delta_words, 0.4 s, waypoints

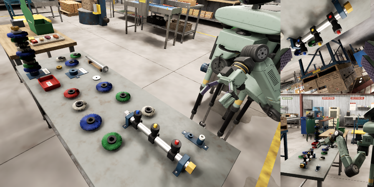R 307 382 474, -64 67 -39, 20 -35 -92, 120. Base. Camera 617, 3 61 79, 100 -5 0

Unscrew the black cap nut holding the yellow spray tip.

R left 25 down 2 near 4 tipnear 11 cw 11 tipright 8 open 1
